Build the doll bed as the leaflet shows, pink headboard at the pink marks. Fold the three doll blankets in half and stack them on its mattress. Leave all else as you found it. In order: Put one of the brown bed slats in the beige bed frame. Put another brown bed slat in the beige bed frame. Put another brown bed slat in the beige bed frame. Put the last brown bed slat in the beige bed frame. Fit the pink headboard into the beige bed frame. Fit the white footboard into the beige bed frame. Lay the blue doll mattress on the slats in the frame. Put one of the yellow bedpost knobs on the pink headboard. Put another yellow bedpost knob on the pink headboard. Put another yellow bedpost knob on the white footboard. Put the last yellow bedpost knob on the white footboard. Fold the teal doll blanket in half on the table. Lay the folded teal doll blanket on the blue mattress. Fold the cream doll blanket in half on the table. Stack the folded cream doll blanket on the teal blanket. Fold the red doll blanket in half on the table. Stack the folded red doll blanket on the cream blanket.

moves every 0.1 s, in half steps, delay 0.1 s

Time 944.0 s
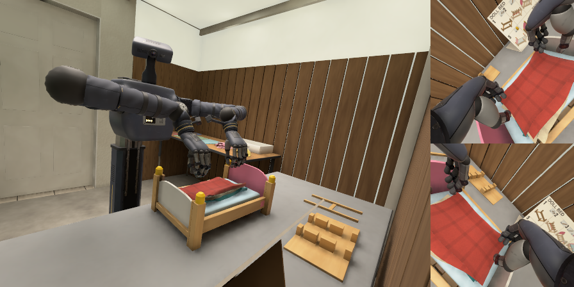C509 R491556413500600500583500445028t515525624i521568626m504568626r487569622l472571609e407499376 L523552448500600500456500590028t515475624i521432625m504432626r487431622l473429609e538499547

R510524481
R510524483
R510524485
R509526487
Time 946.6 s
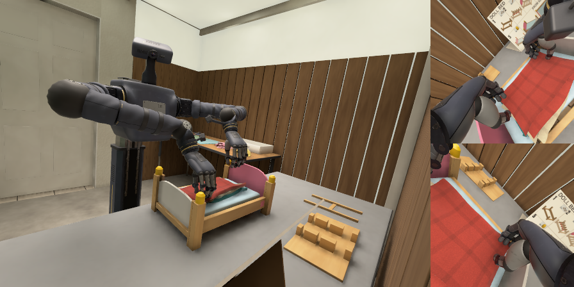C509 R496568405500600500583500445028t515525624i521568626m504568626r487569622l472571609e408505376 L523552448500600500456500590028t515475624i521432625m504432626r487431622l473429609e538499547

R494466505
R491462511
R486460520
R481460526e498474500
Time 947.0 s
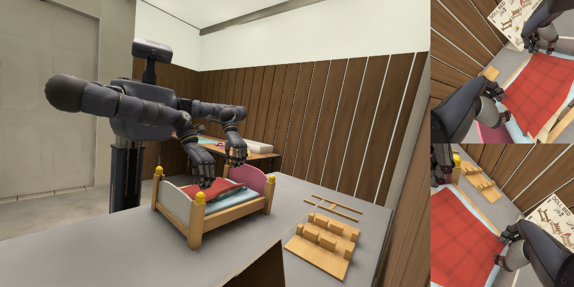C509 R494560408500600500583500445028t515525624i521568626m504568626r487569622l472571609e407501375 L523552448500600500456500590028t515475624i521432625m504432626r487431622l473429609e538499547

R479464531e496474498
R477472531e498482500
R481480528e502486502
R486486522e504490502
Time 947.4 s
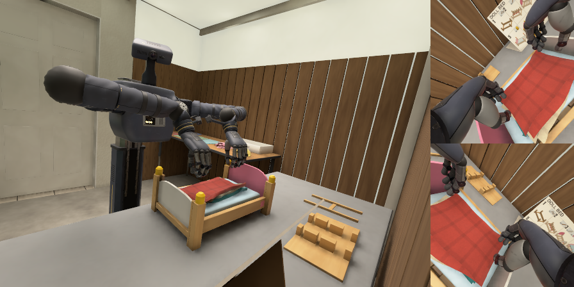C509 R490553414500600499583499445028t515525624i521568626m504568626r487569622l472571609e407496376 L523552448500600500456500590028t515475624i521432625m504432626r487431622l473429609e538500547

R493494513
hold
hold
R500500500
Rt500496500i500504500m500504500r500504500l500504500 L500498500t500505500i500495500m500495500r500496500l500495500
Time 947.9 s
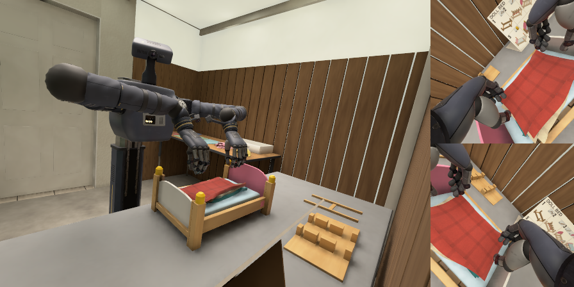C509 R489552416500600500583500445028t515525624i521568626m504568626r487569622l472571609e408496376 L523552448500600500456500590028t515475624i521432625m504432626r487431622l473429609e538499547

R498494500t500488500i500512500m500512500r500512500l500512500 L500492502t500513500i500487500m500487500r500488500l500488500
R498486500t500480500i500520500m500518500r500520500l501517500 L502486504t500520500i500479500m500480500r500480500l500481500
R498476498t500475500i500525500m500521500r501520500l500520498 L502478504t500525500i500476500m500476500r500480501l500479497
R496470496t500476500i500522500m500525500r500525500l500519494 L505472506t500523500i500478500m500474500r500474499l500481494
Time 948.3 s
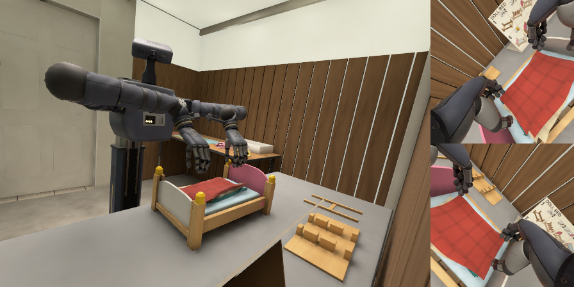C509 R489549416500600500583500445067t515506625i521589626m504587626r487588622l472589609e407495376 L523549448500600500456500590069t515494624i521411626m504411626r487412623l472409608e537498548

R493464495t500482498i500514499m500520499r500519499l500513495 L505464507t500518498i500486499l500489495
R493460495i500509498m500512499l500509495 L505460507t500509498i500492498m500491499l499492496
R491458495l500504498 L507458507t500503499
R489460493500502500500l500503499 L509460511500498500500r500499500
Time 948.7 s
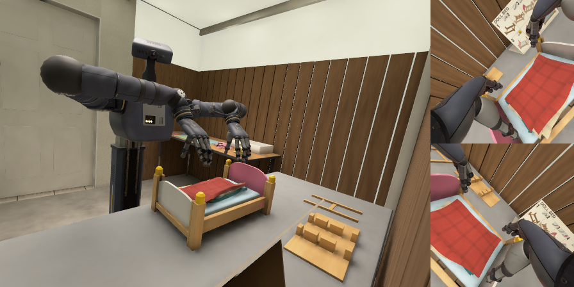C509 R487541415500600499583500445096t515488623i521605624m504606625r487607621l472603603e404491375 L525541450500600500456500590096t515512623i521399626m504394625r487394621l472396603e537495550

R487462491500504500500l500501500 L510462515
R483464490500506500500e480474498 L512464519500496500500
R479466488500508500500e478476499 L515466522500494500500
R474468487500508500500 L515468524500494500500
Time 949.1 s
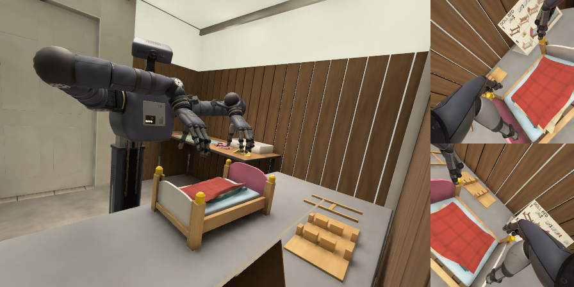C509 R483533412500600500581499441096t515488623i521606624m504606625r487607621l472604602e400486375 L527533454500600500453500588096t515512623i521399626m504394625r487393621l472396602e536492554

R474470487500510502500 L515470526500494500500
R474472487500510502500 L515472526502494500500
R472474485500510500500 L517472528502494500500
R472472485500510500500 L517472528500492500500
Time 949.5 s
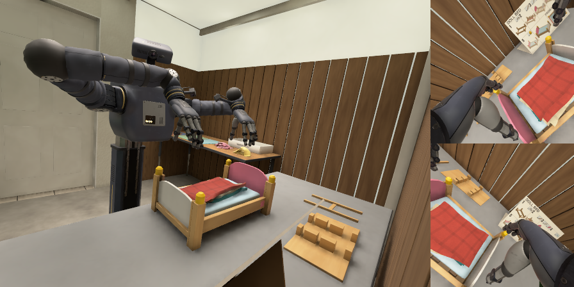C509 R478527409500600500576500435096t515488623i521606624m504606625r487607621l472604602e395484375 L531527460500600500449500586096t515512623i521399626m504394625r487393621l472396602e535491559

R472472485500510500500 L517472526500492500500e493490525
R472472485500510500500 L517472526500494500500e491486525
R472472485500512500500 L517474528500494500500
R474474485500510502500 L517474528500492500500
